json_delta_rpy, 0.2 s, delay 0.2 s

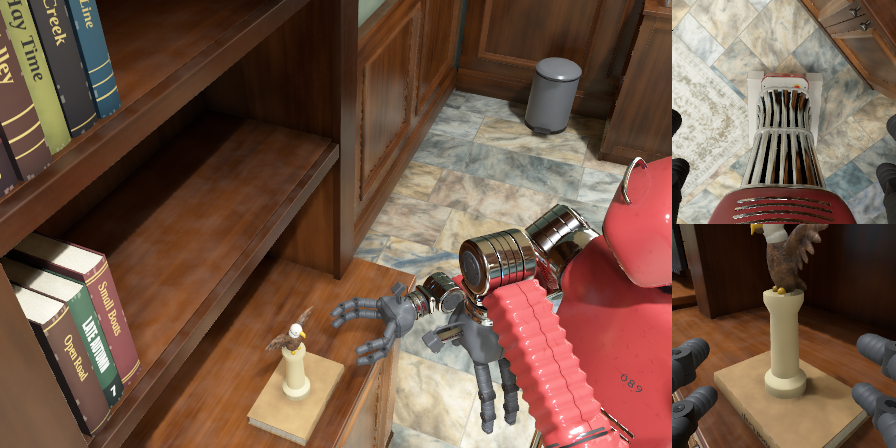R 444 -356 977, 99 10 -8, 10 -100 0, 94, tips 18 -55 146, 18 55 147, -18 55 147, -18 -55 147. L 399 -4 1256, 1 1 -100, 1 -100 -1, 126, tips 18 74 147, 18 -74 147, -18 -74 147, -18 74 147. Camera 787 450 2043, -27 -71 -65, -93 36 0

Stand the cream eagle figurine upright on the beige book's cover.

{"right": {"position": {"x": -0.5, "y": -0.7, "z": -0.2}}, "left": {"position": {"x": -0.1, "y": 0.0, "z": 0.0}}}
